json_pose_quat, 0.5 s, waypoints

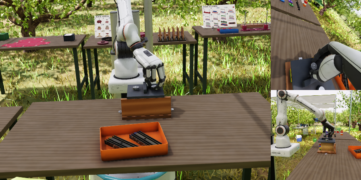R 526 160 141, 0 0 -100, 65 76 0, 28, tips 22 43 177, 33 93 178, 9 92 178, -14 57 94, -31 56 84. Base. Camera 2033 118 667, -94 -3 -34, -2 100 -5
{"arm": {"position": [0.526, 0.160, 0.141], "rotation": [0.000, 0.349, 0.937, 0.000], "gripper": 0.028, "thumb": [0.022, 0.043, 0.177], "index": [0.033, 0.093, 0.178], "middle": [0.009, 0.092, 0.178], "ring": [-0.014, 0.057, 0.094], "little": [-0.031, 0.056, 0.084]}, "base": [0.000, 0.000, 0.000]}

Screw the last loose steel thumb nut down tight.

{"arm": {"position": [0.525, 0.160, 0.140], "rotation": [0.000, 0.350, 0.937, 0.000], "gripper": 0.007, "thumb": [0.023, 0.063, 0.171], "index": [0.032, 0.086, 0.176], "middle": [0.009, 0.081, 0.175], "ring": [-0.014, 0.057, 0.090], "little": [-0.030, 0.056, 0.080]}}
